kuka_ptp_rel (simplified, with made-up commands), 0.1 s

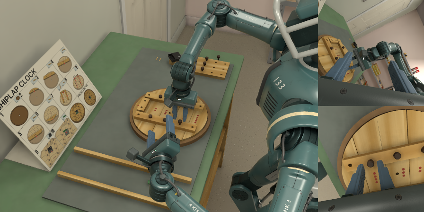R joints 96 24 -107 103 -88 74 -6, 420 -57 87, 0 0 -100, 100 -9 0, 26. L joints 26 71 -31 112 -20 45 -36, 435 182 268, 26 -97 0, -62 -16 77, 73. Torso joints 414. Base. Camera 244 915 1054, 19 -71 -68, -97 -24 -1

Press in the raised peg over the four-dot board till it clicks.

R: PTP_REL {A1 -0.06, A2 -0.17, A3 0.10, A4 -0.48, A5 0.53, A6 0.30, A7 -0.43}
R: GRIP(0.0)
